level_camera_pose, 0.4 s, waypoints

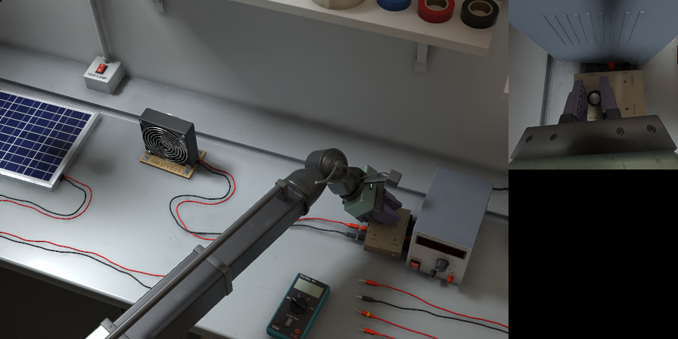R 227 1311 911, 73 66 -15, -20 0 -98, 21. Base. Camera 1367, -3 79 62, 100 4 0
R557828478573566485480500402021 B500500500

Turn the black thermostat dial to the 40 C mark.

R557828478575566505507500400000
